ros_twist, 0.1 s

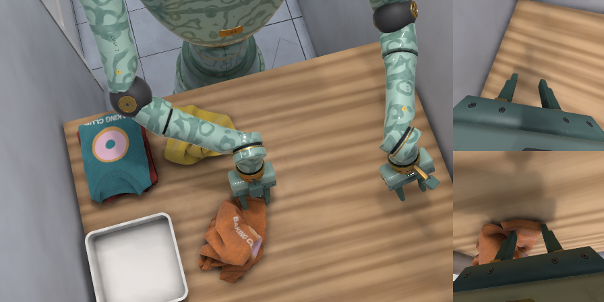R 528 -39 27, 47 0 -88, 0 100 0, 50. L 616 332 111, 47 27 -84, 14 -96 -23, 44. Base. Camera 697 -149 1302, -24 6 -97, 26 96 -1

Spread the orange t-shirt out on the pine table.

right_twist: {linear: {x: 0.007, y: -0.002, z: -0.013}, angular: {x: 0.00, y: 0.00, z: 0.00}}
right_gripper: {position: 0.050}
left_twist: {linear: {x: 0.000, y: 0.000, z: 0.000}, angular: {x: 0.00, y: 0.00, z: 0.00}}
left_gripper: {position: 0.044}
cmd_vel: {linear: {x: 0.000, y: 0.000}, angular: {z: 0.00}}
